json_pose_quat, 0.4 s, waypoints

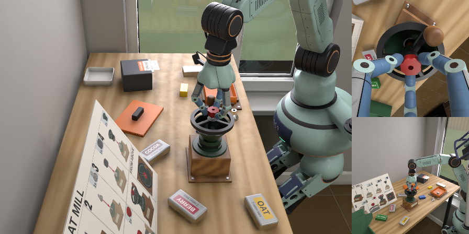R 429 271 201, 0 0 -100, -99 17 0, 26, tips 0 -21 146, 19 10 146, -18 10 146. Base. Camera 725 1061 792, -19 -78 -59, -98 22 3
{"arm": {"position": [0.429, 0.271, 0.201], "rotation": [0.000, -0.646, 0.763, 0.001], "gripper": 0.026, "thumb": [0.000, -0.021, 0.146], "index": [0.019, 0.010, 0.146], "middle": [-0.018, 0.010, 0.146]}, "base": [0.000, 0.000, 0.000]}

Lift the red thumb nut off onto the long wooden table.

{"arm": {"position": [0.429, 0.269, 0.236], "rotation": [0.000, -0.643, 0.765, 0.001], "gripper": 0.012, "thumb": [0.000, -0.011, 0.142], "index": [0.005, 0.002, 0.140], "middle": [-0.004, 0.005, 0.140]}}
